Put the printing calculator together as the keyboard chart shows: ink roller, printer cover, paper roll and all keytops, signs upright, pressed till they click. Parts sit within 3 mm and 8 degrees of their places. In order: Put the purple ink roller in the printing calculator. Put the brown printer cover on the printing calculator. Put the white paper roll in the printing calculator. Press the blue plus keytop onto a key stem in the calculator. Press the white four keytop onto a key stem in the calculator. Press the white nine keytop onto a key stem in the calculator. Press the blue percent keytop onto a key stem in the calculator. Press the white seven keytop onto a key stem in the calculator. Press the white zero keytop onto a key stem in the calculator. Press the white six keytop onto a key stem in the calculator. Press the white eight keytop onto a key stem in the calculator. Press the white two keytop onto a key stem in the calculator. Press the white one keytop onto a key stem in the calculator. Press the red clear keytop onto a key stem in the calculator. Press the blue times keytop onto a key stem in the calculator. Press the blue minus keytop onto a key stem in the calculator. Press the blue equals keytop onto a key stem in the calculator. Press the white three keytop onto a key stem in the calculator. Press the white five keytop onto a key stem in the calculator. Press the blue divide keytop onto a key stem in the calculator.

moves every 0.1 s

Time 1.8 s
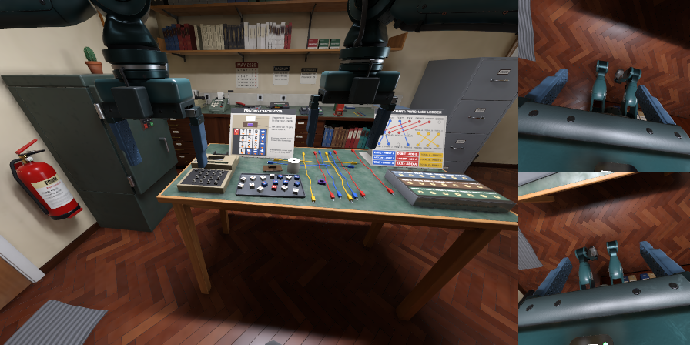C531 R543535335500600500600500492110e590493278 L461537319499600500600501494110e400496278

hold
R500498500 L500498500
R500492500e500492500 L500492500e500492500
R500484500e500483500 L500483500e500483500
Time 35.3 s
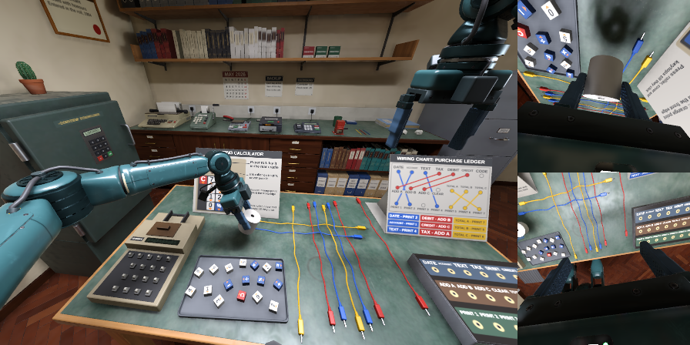C531 R583535332500600500600500492110e610500266 L490605352530595493511503599055e413547310

L432496517499505532500e510475504
L431500517498505533500e511482503
L432499517498505533500e514485504
L432499516497505533500
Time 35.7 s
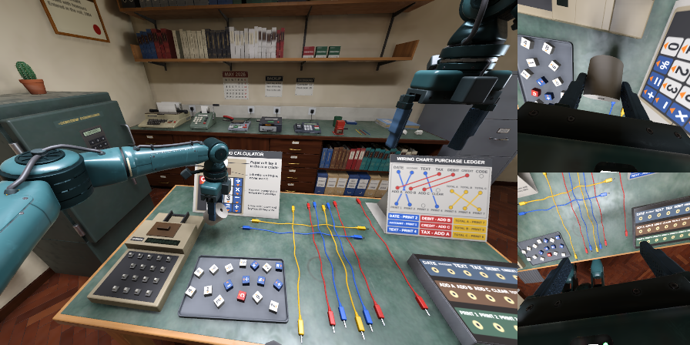C531 R583535332500600500600500492110e610500266 L462604359484598491515511598055e418539311

L432498517496505533500
L432497517496504533500
L435498516496504531500e516502505
L448503513497504527500
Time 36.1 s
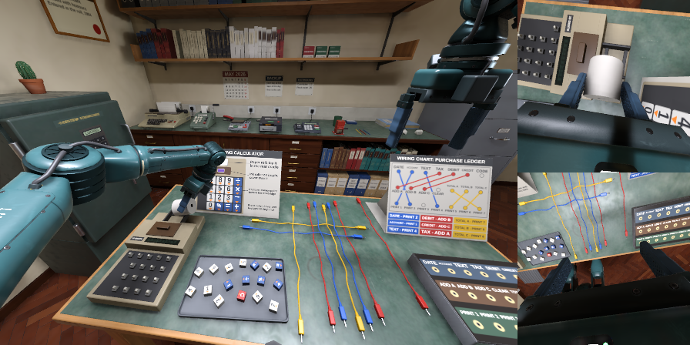C531 R583535332500600500600500492110e610500266 L434603366442581488512523597055e424538313

L464508509498503521500
L481508504498502512500
hold
hold
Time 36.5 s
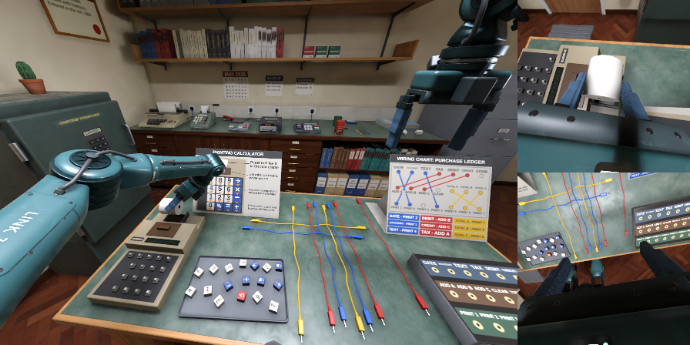C531 R583535332500600500600500492110e611500266 L424605368428568488510528596055e428542314

L500500500
L500501501
L500506501
L500511501
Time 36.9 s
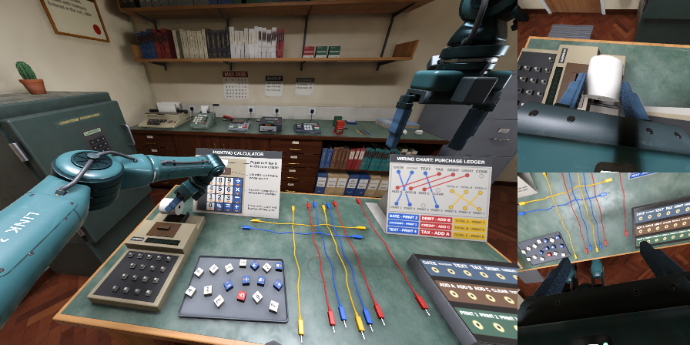C531 R583535332500600500600500492110e610500266 L424606368428568488510528596055e428542314

L500514501
L500514500
L500512500
L501511500
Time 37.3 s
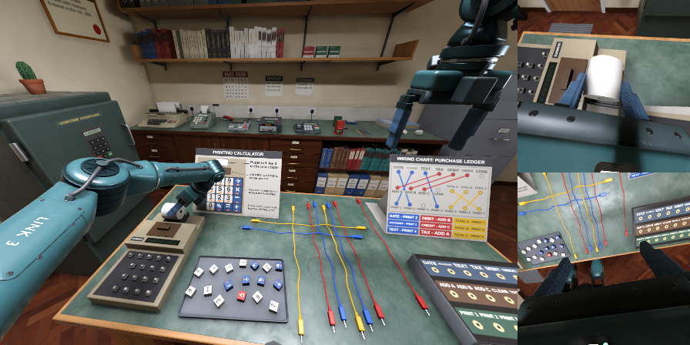C531 R583535332500600500600500492110e610500266 L424612368428568488510528596055e429546315

L501510500
L500509500
L500507500
L500505500
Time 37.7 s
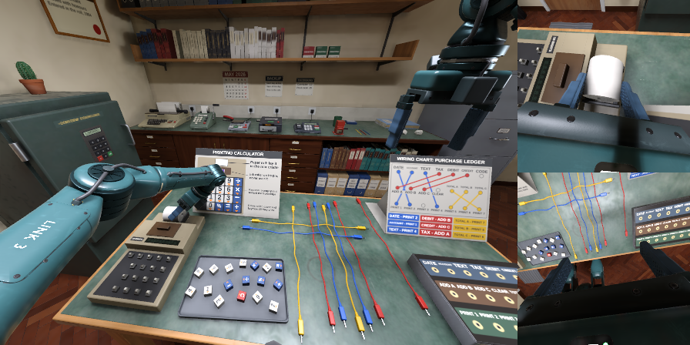C531 R583535332500600500600500492110e610500266 L424615369428568488510528596055e430549315

hold
hold
hold
L500500500500500500500
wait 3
L500501500500500500510
L500501500500500500507
hold
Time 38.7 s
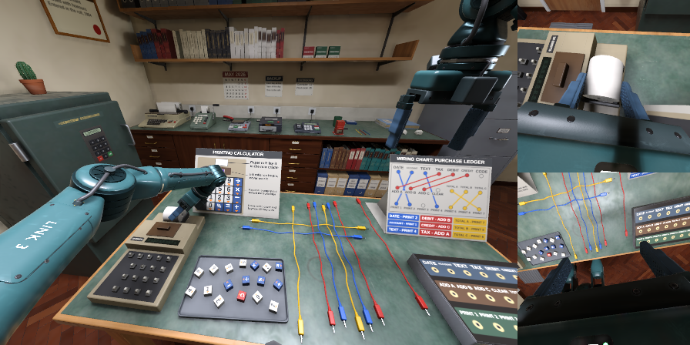C531 R583535332500600500600500492110e610500266 L424615369427568488510528596055e430549315

hold
hold
hold
L501498501
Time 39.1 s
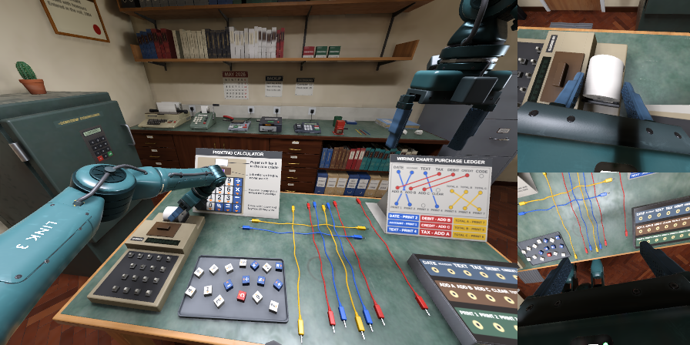C531 R583535332500600500600500492110e610500266 L424616369427568488510528596062e430549315

L505493502
L510487503
L514480504
L520479500498503497540
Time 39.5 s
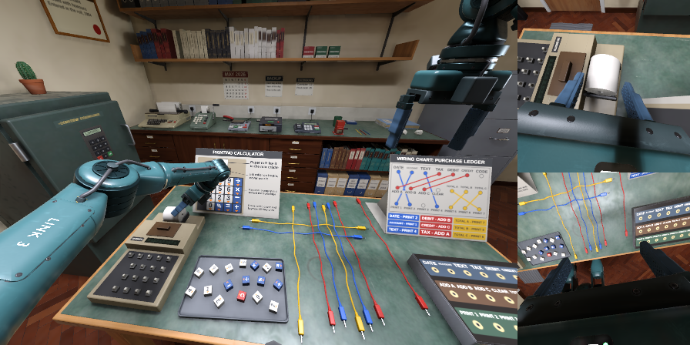C531 R583535332500600500600500492110e610500266 L429609370428568488511528595062e433547315

L528485488492510491540
L536494476486517486540
L544500467483523482538e482485496
L550502463482528480500e482488495
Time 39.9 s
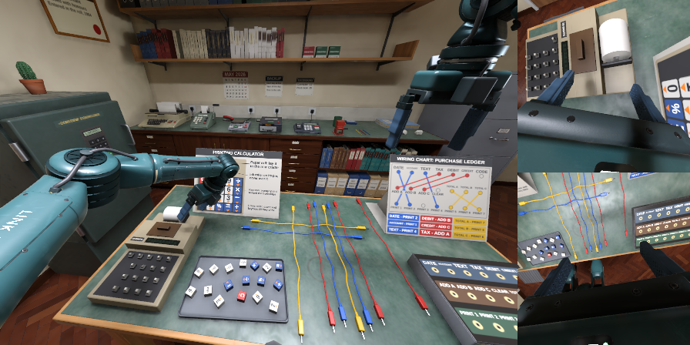C531 R583535332500600500600500492110e610500266 L445607359441580492542540581095e428541314

L553502461483530479500e485493496
L553503461484531479500e489498497
L553503461486532479500e490500497
L553503461489533480500e493502498
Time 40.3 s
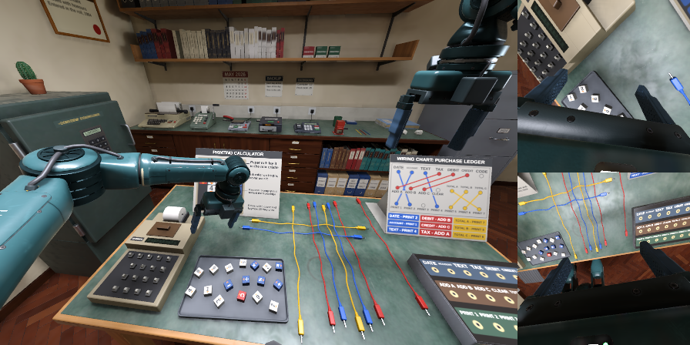C531 R583535332500600500600500492110e610500266 L467608343463593495583535544110e422539313

L554502461491534480500e496503499
L553502461493534481500
L552502462495534481500
L548501464497532483500
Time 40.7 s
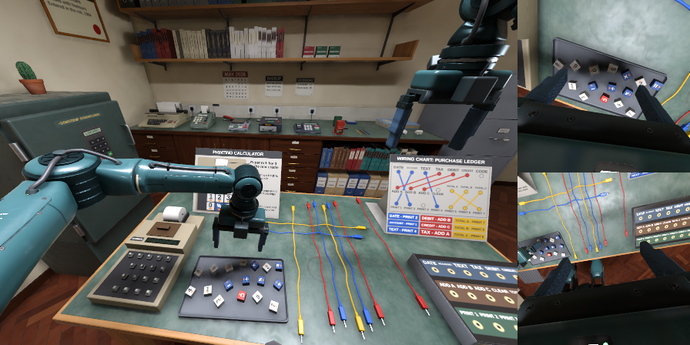C531 R583535332500600500600500492110e610500266 L489608327488599499599512495110e422541313

L539500471499526486500
L528501480500518490500
L514501491500509495500
hold
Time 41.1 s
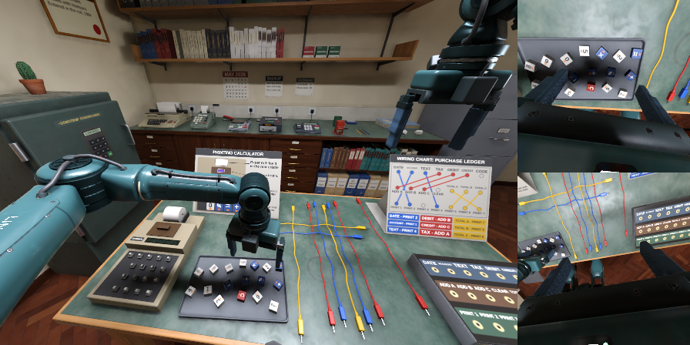C531 R583535332500600500600500492110e610500266 L498609320500600500596500473110e424544313

hold
L511502495500506500460
L523505490500513500460
L534515486500521500460e533506507
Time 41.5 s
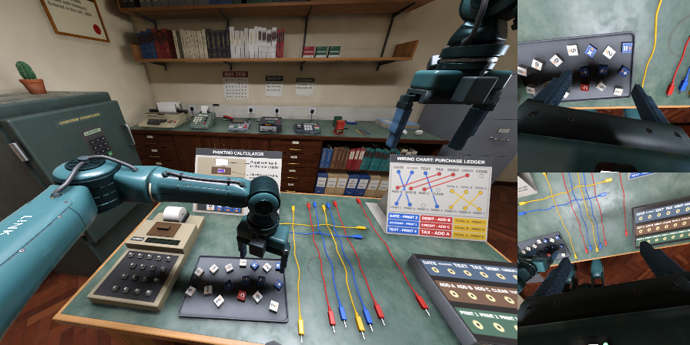C531 R583535332500600500600500492110e610500266 L505610318500600500592500461092e429544315

L535526486500525500460e536511505
L525531489500523500460
L513530494500518500460
L504518498500510499460
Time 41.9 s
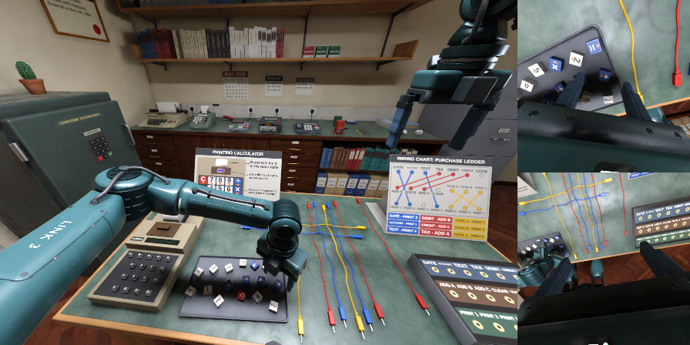C531 R583535332500600500600500492110e610500266 L514622314499600500576500436056e440550316

L501507499500504499467
hold
hold
L500501500
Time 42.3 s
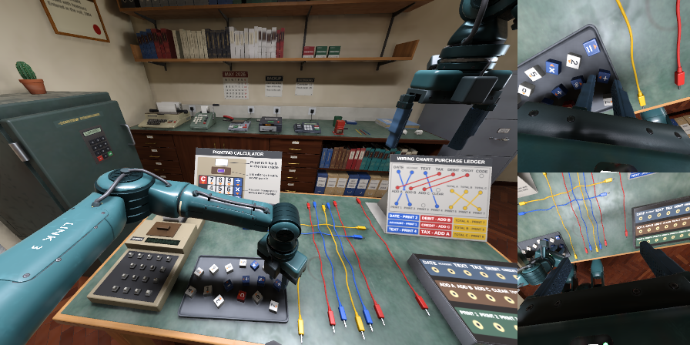C531 R583535332500600500600500492110e610500266 L514623314500600500576500434027e440551316

L500506500
L500510500
L500511501
L500509501
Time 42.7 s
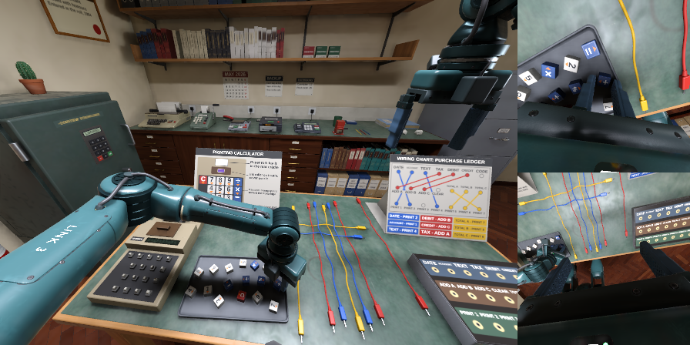C531 R583535332500600500600500492110e610500266 L514627314500600500576500435027e441554316

L500506500
L500502499500500500486
L500500500
hold
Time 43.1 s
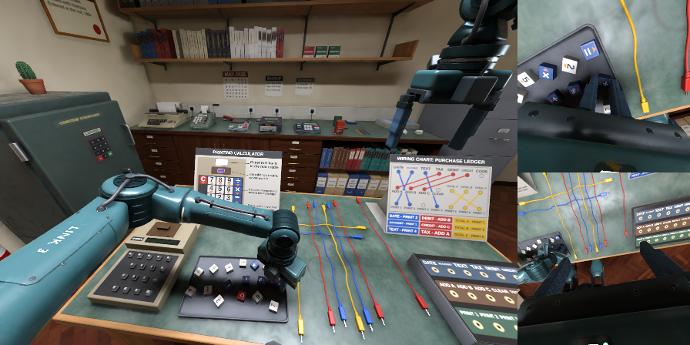C531 R583535332500600500600500492110e610500266 L514627314500600500576500435019e441554316

hold
L500497500500499500500
L498484500500494500493
L494471499500487500500
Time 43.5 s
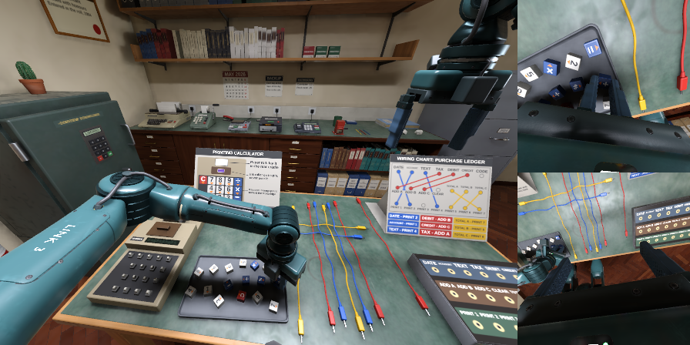C531 R583535332500600500600500492110e610500266 L513623314500600500579500439019e440553316

L479465498500475500504e475479499
L462467496500464500500e460478496
L448478495500458500500e447485490
L441490494499456501500e441495484
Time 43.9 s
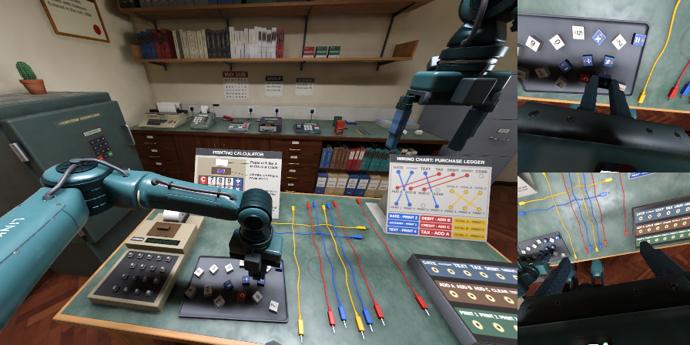C531 R583536332500600500600500492110e611501266 L497612312501600501599499486019e425545314

L438497494499456501500e440498479
L438500494499456500500e440498471
L439501493500457500500e441498466
L439501494499457500500e443501459
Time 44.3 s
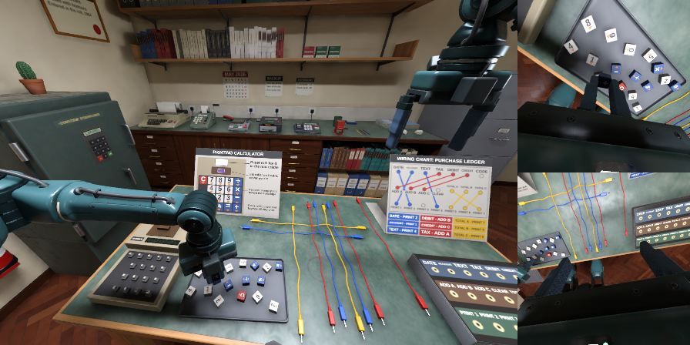C531 R583536332500600500600500492110e610501266 L471612310501600501588499548019e400545302

L438500494499456501500e447501454
L438501494499456501500e450503448
L439501494500457501500e456501443
L441501494500459500500
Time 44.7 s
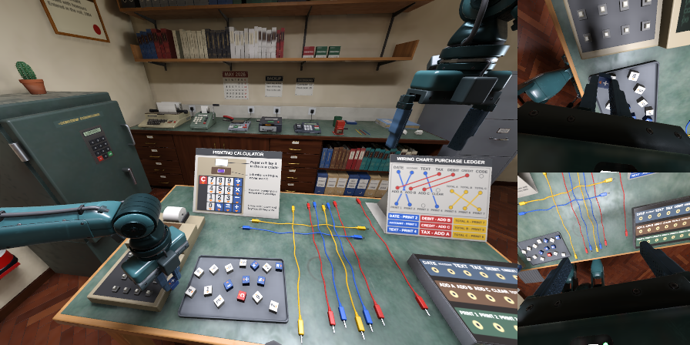C531 R583535332500600500600500492110e611500266 L445612307500600500543500590019e379545281

L450504495500465500500
L463507496499473501500
L480506498499484501500
hold
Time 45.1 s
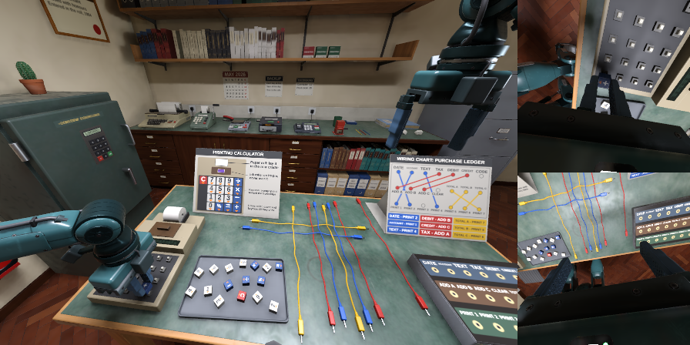C531 R583535332500600500600500492110e611500266 L432614306500600500510500599019e371546264

hold
hold
L499504500
L499508501
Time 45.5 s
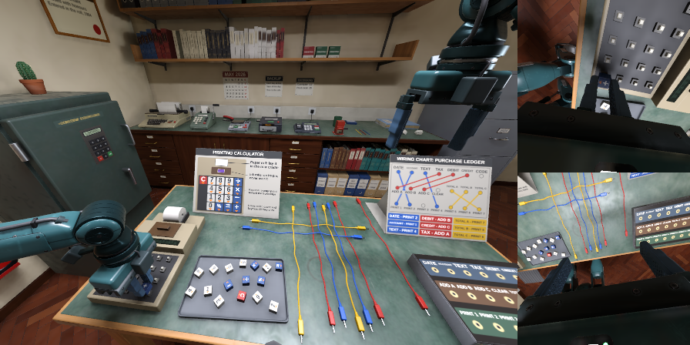C531 R583535332500600500600500492110e610500266 L432615306500600500511500599019e371547264

L499509501
L500509500
L500512500
L500516500500500500500
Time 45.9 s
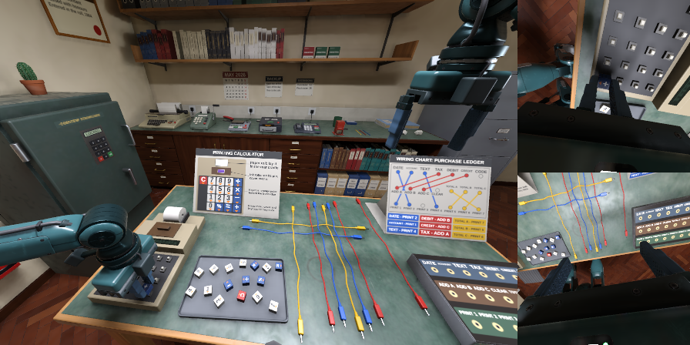C531 R583535332500600500600500492110e610500266 L432617306500600500511500599020e371547265

L500515500
hold
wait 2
L500507500
L500501500
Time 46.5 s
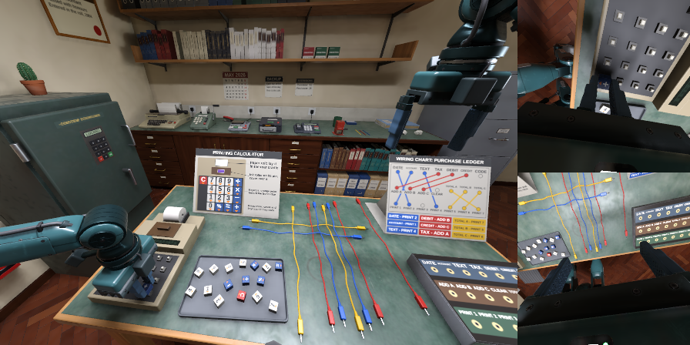C531 R583536332500600500600500492110e610501266 L432617306500600500511500599019e371547265

L500497500
L500493500
L501493499
hold
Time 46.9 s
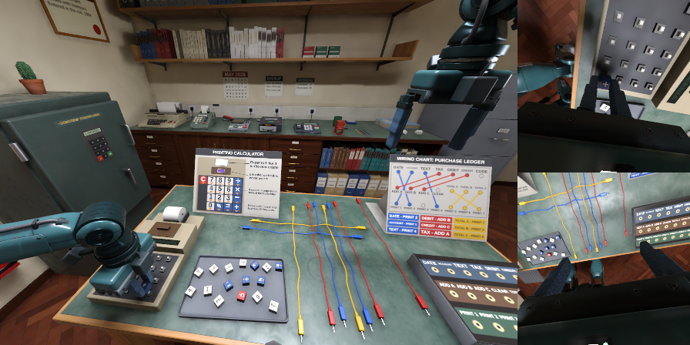C531 R583535332500600500600500492110e610500266 L432615306500600500511500599020e371547264

hold
hold
L501503500
L502506500
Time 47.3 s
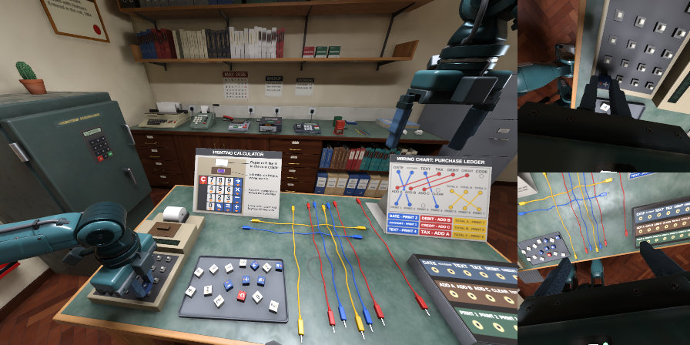C531 R583535332500600500600500492110e610500266 L432615306500600500511500599020e371547264

L501508500
L500508500
L500510500
L500512500
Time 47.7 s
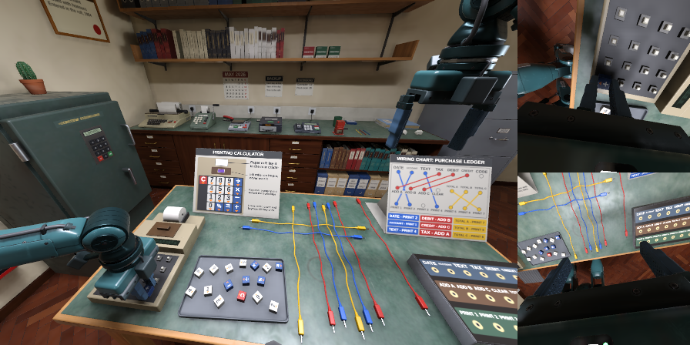C531 R583535332500600500600500492110e610500266 L432619306500600500511500599020e371548265

L500509500
hold
hold
hold
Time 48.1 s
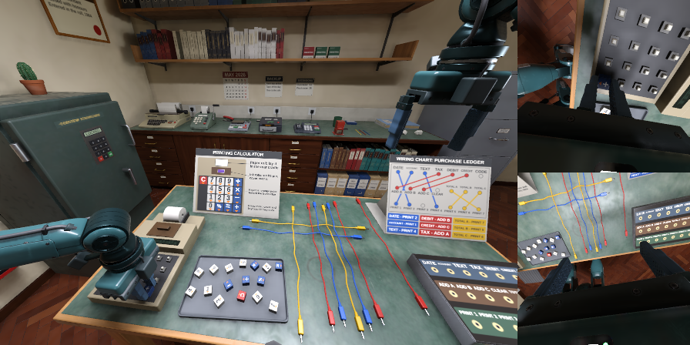C531 R583536332500600500600500492110e610500266 L432619306499600500511500599020e371548266

L501504500
L500501500500501499510
L501500500500501499505
hold
